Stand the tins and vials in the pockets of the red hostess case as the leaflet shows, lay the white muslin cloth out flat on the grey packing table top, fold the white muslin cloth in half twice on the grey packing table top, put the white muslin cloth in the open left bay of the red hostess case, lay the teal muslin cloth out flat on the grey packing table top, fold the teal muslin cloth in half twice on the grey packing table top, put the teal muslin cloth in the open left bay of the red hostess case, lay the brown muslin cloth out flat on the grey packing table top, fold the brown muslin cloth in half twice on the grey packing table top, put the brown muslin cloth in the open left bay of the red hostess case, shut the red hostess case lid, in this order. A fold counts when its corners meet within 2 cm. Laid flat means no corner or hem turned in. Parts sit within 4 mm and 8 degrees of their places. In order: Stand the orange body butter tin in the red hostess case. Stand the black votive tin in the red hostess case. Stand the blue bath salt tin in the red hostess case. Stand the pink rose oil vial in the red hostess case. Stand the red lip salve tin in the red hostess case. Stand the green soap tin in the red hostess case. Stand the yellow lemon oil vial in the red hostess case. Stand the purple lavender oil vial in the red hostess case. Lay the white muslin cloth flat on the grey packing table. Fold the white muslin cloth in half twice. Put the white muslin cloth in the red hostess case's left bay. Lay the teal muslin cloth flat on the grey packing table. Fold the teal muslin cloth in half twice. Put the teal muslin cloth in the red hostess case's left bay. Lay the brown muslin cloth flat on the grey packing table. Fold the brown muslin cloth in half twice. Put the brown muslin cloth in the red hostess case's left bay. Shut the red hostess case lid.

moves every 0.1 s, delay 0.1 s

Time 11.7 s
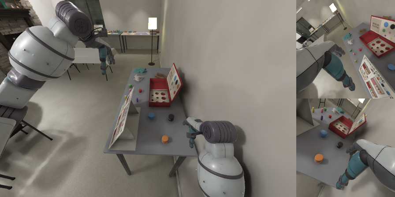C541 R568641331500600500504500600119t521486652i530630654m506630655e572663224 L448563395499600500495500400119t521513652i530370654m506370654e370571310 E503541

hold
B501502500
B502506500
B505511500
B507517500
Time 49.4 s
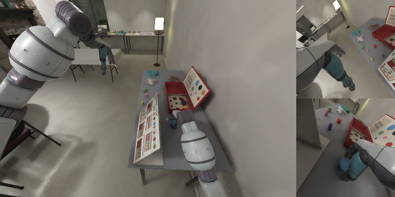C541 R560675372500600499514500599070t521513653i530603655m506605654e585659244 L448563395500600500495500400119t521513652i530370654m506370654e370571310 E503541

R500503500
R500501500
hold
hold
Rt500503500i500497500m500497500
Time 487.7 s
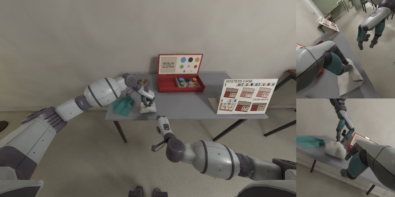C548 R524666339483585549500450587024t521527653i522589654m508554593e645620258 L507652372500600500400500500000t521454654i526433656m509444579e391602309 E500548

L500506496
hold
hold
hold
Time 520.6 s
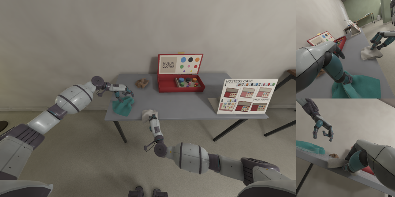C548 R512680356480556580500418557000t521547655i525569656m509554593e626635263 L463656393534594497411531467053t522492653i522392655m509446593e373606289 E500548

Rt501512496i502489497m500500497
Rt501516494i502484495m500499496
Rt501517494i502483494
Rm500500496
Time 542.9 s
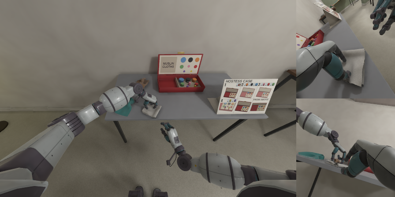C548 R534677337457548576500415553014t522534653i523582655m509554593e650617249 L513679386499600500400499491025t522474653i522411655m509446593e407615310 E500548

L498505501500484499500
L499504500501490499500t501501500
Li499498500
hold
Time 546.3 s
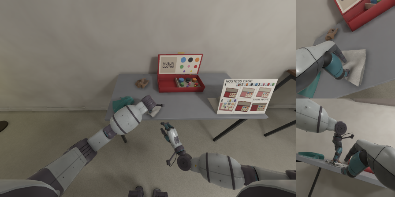C548 R534677337457548576500415553014t522534653i523582655m509554593e650617249 L511679382501600500510500401016t520467653i522414655m509446592e422642286 E500548

L500506493499483501500t501502500
L499506493500483501500
L499506493500483501500
L499506493499484502500
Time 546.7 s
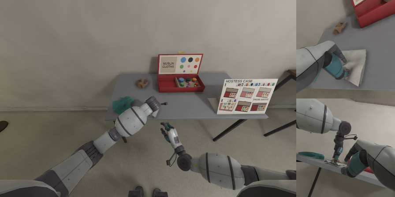C548 R534677337457548576500415553014t522534653i523582655m509554593e650617249 L511679379502600500535499406016t521467653i523415655m509446592e429645284 E500548

L500506494499486502500
L500506495499489501500
L499506496499492501500
L499506497499494501500
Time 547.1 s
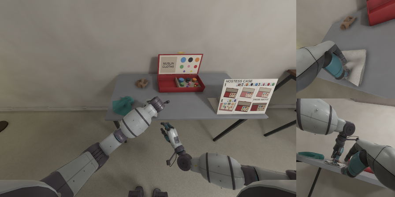C548 R534677337457548576500415553014t522534653i523582655m509554593e650617249 L511679377501600500553499415015t521466653i523416655m509446592e437647282 E500548

hold
hold
hold
L500504499
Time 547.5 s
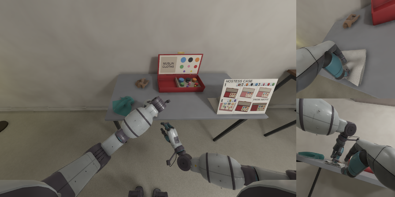C548 R534677337457548576500415553014t522534653i523582655m509554593e650617249 L511679377501600500557500418015t521466653i523416655m509446592e439648282 E500548

L500502498
L499502496
L499502494
L500502492e495500497
L500502491
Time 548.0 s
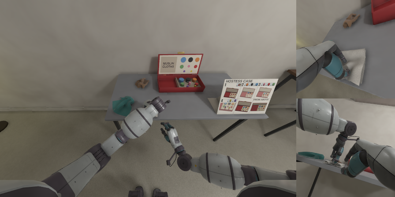C548 R534677337457548576500415553014t522534653i523582655m509554593e650617249 L511678375501600500557499418016t522467653i523416655m509446592e438648281 E500548

L499502491
L499503490
L500502491
L500502492
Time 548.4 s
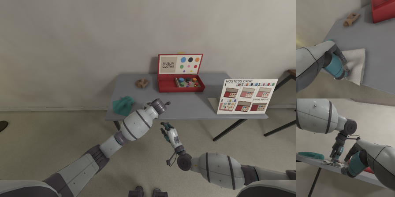C548 R534677337457548576500415553014t522534653i523582655m509554593e650617249 L511679372501600500557499418016t522467653i523416655m509446592e437649280 E500548

L500502494
hold
hold
L500502499
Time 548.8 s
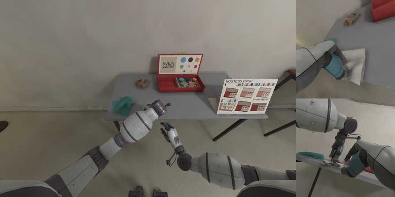C548 R534677337457548576500415553014t522534653i523582655m509554593e650617249 L511679369501600500557499418016t522467653i523416655m509446592e437649278 E500548

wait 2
L500496499
L499488498500501500500
L497480496503503500500
L495476492505505499500m500500501
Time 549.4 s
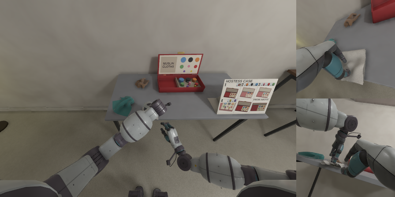C548 R534677337457548576500415553014t522534653i523582655m509554593e650617249 L511675368501600500556500417017t521468653i523416655m509446592e436649278 E500548

L493480488507508499500e473498493
L491485487509510499500
L490491486511511498500
L490494486511511498500
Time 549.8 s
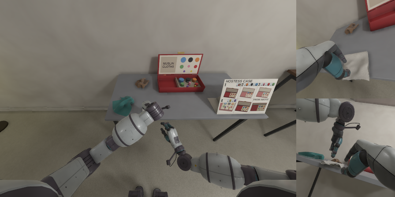C548 R534677337456548576500415553014t522534653i523582655m509554593e650617249 L508667364503599512546509412017t521468653i523416655m509446593e426648276 E500548

L490497486511511498500
L490500486511511497500
L489502486511511497500
L489503485511511497500e458489476
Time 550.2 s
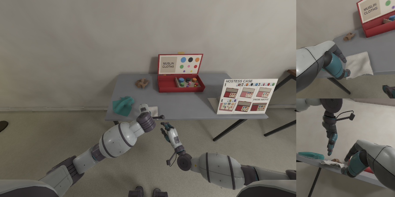C548 R534677337456548576500415553014t522534653i523582655m509554593e650617249 L504665360508596526533522408017t521468653i523416655m509446593e410647266 E500548

L490503485511511496500e458487476
L490503486512510496500e460486475
L490503487512510496500
L489503487511511496500
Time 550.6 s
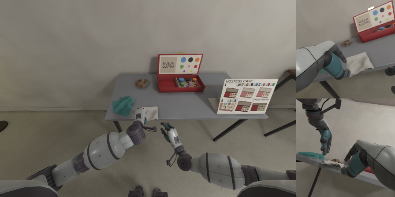C548 R534677337457548576500415553014t522534653i523582655m509554593e650617249 L500666353519589541518538409017t521468653i523416655m509446593e393642256 E500548

L489505487511511495500
L489505487512510495500
L490506487512510495500
L490507488511510495500
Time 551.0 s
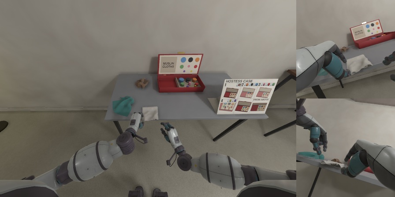C548 R534677337456548576500415553014t522534653i523582655m509554593e650617249 L496667348531580551507552415017t521468653i523416655m509446593e379635245 E500548

L491507489510509495500
L492506491508507496500e488491482
L495505494506505497500e493495488
L496504497504503498500e496497491
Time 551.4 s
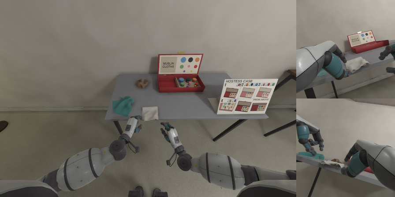C548 R534677337457548576500415553014t522534653i523582655m509554593e650617249 L493668343542571557501562422017t521468653i523416655m509446593e372630236 E500548

L498503498502502499500
hold
hold
hold
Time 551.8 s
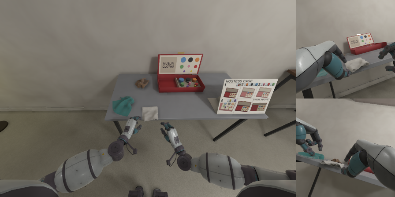C548 R534677337457548576500415553014t522534653i523582655m509554593e650617249 L492669343544569557500564423017t521468653i523416655m509446593e370629234 E500548

L501502501501500499500
L501504502502500499500
L501506504504500499500
L501507506506501499500
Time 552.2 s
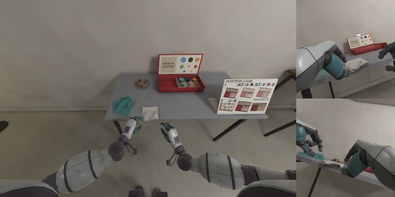C548 R534677337457548576500415553014t522534653i523582655m509554593e650617249 L493670343545567559500566425017t521468653i523416655m509446593e371630233 E500548

L502509507507501499500
L503511507507501499500
L504512507507500499500
L504512508507500500500
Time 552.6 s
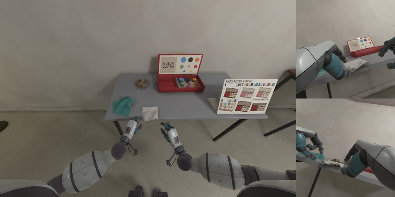C548 R534677337457548576500415553014t522534653i523582655m509554593e650617249 L494674346547561565500573432017t521468653i523416655m509446593e376634231 E500548

L504511509507501500500
L504511509507501500500
L504512508507500500500
L504512508508500500500
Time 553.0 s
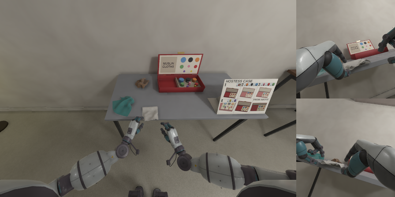C548 R534677337457548576500415553014t522534653i523582655m509554593e650617249 L496679350547553570500580440017t521468653i523416655m509446593e381638232 E500548

L505511508508500500500
L505511508507500500500
L504507510505500500500
L504504511
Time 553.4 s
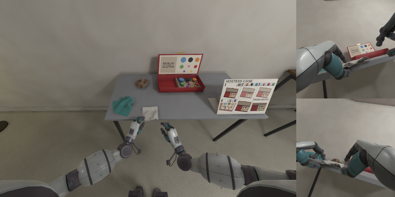C548 R534677337457548576500415553014t522534653i523582655m509554593e650617249 L498683354547545576500586449017t521468653i523416655m509446593e385641237 E500548

L502501511
L500501507500500500500
hold
L500500501
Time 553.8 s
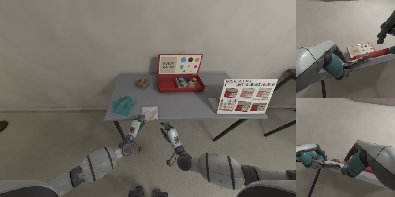C548 R534677337457548576500415553014t522534653i523582655m509554593e650617249 L499684358547544576500587450017t521468653i523416655m509446593e387642240 E500548

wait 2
L501499499t500499500i500502500
L503497498t500496500i501506500
L503497497
L503497497t500496500i501506500
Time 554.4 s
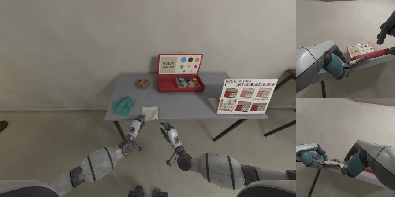C548 R534677337457548576500415553014t522534653i523582655m509554593e650617249 L499683357547544576500587450015t522467653i523418655m509446593e388642240 E500548

L502498497t500497500i501505500
L501498498t500497500i501505500
L500498499t499497500i500505500
L500498499t499496500i500505500
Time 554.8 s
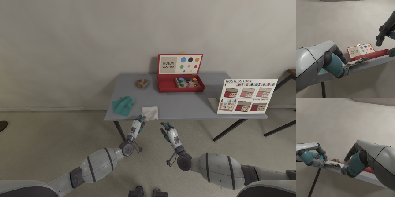C548 R534677337457548576500415553014t522534653i523582655m509554593e650617249 L500682356547544576500587450007t522463653i524425655m509446593e388642239 E500548

L500499498t500496500i500505500
L500500498t500496500i501506500
L500499499t500496500i501506500
L500499499t500496500i501506499
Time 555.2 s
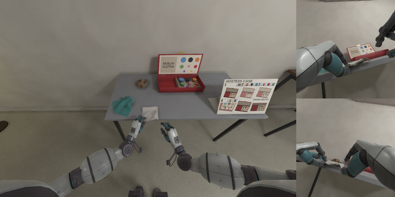C548 R534677337457548576500415553014t522534653i523582655m509554593e650617249 L500682356547544576500587450000t521457653i525432656m509446593e387642239 E500548

Lt500496500i501506498
Lt500495500
Lt500494500i500501500
Lt500495498i500503499
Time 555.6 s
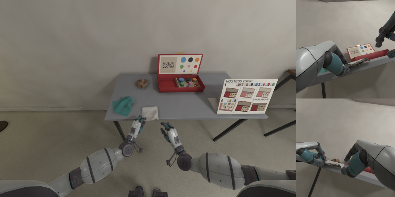C548 R534677337457548576500415553014t522534653i523582655m509554593e650617249 L500681355547544576500587450000t521456654i525434655m509446593e387642239 E500548

Lt501491497i501509497m500500497
Lt502487495i503515495m500501496
Lt502486496
Lm500500496
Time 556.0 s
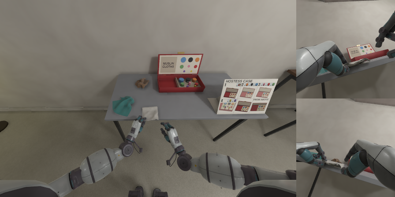C548 R534677337457548576500415553014t522534653i523582655m509554593e650617249 L500681355547544576500587450000t521455653i525434655m509446590e387642239 E500548

L500498500m500500496
L500496501i501514495m500500496
L500492501m500500496
L500489502m500500496
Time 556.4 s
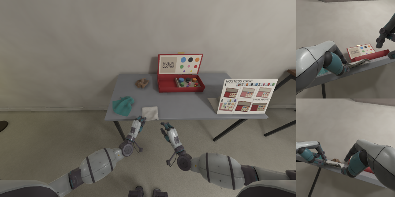C548 R534677337457548576500415553014t522534653i523582655m509554593e650617249 L500680356547544576500587450000t521455654i525435655m509446585e387642239 E500548

L500487503499500500500m500500496
L499486504497500500500m500499497
L498487505496500500500m500499498
L498489506495500500500m500499498
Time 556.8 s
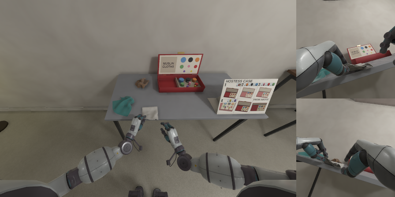C548 R534677337457548576500415553014t522534653i523582655m509554593e650617249 L500675357547546575500585447000t521455654i525435655m509445580e386641238 E500548

L499492505495500500500m500499499
L499494504496500499500m500499499
L499497502
L499498501499500500500
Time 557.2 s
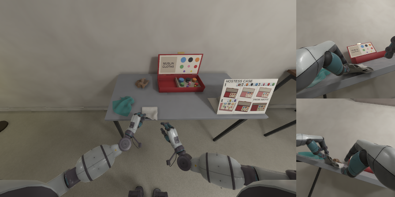C548 R534677337457548576500415553014t522534653i523582655m509554593e650617249 L499672359547551572500582442000t521455654i525435655m509444579e385641237 E500548

hold
hold
hold
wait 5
L500499500499500500500
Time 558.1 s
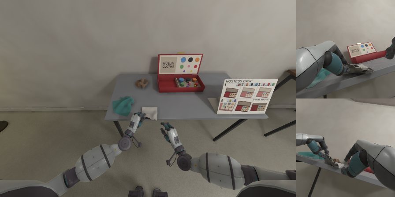C548 R534677337457548576500415553014t522534653i523582655m509554593e650617249 L499671359547551572500581442000t521455654i525435655m509444579e385640237 E500548

hold
L500500500
hold
hold
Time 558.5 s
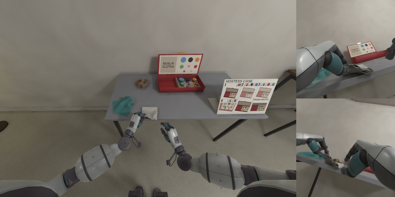C548 R534677337457548576500415553014t522534653i523582655m509554593e650617249 L499671359547552571500581441000t521455654i525435655m509444579e385640237 E500548

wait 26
L500501500501500500500
L500502499502500500500
L501503498503500500500
L501504497504500500500
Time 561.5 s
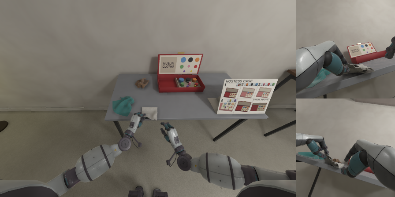C548 R534677337457548576500415553014t522534653i523582655m509554593e650617249 L499672359547550572500582443000t521455654i525435655m509444579e385641237 E500548

L500507496505500500500
L500510495505500500500
L501512495504500500500
L501514496503500500500
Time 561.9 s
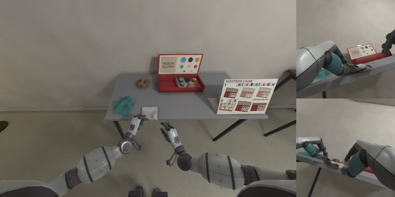C548 R534677337457548576500415553014t522534653i523582655m509554593e650617249 L499675357547545575500586448000t521455654i525435655m509444579e385641238 E500548

L500513497
L500511499
L500508500
L500506499
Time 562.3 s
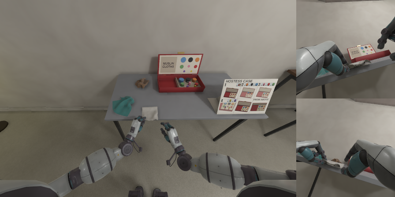C548 R534677337457548576500415553014t522534653i523582655m509554593e650617249 L499680356548544576500587450000t521455654i525435655m509444579e387642238 E500548

L500503499
hold
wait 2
L500502501t502487496i502512496m500500501
L500503502t501494498i500503499m500501506
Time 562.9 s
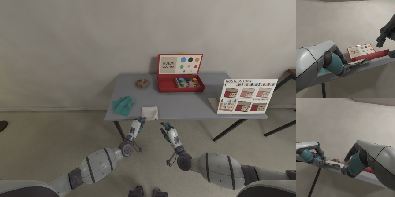C548 R534677337457548576500415553014t522534653i523582655m509554593e650617249 L499681356547544576500587450000t521455654i525435655m509444579e387642239 E500548

L500503502t501502499i499489501m500499509
L500503502t501505500i499488500m500501511
L500503501t501507500i499487499m499501509
L500503499t500505500i499495499
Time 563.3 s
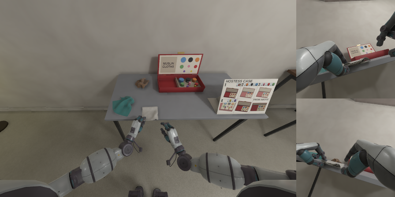C548 R534677337457548576500415553014t522534653i523582655m509554593e650617249 L499682357548544576500587450000t521457653i524427656m509444588e388642239 E500548

L500503497t500501500m500500502
L500501496i500501500
L500500497
L500499497
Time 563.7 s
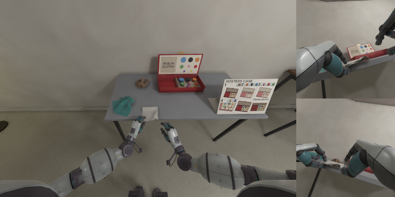C548 R534677337457548576500415553014t522534653i523582655m509554593e650617249 L499683356547544576500587450007t521461653i523422655m509446593e388642239 E500548

hold
hold
hold
L499499500t500496500i500503500
L499498499t500495500i500504500
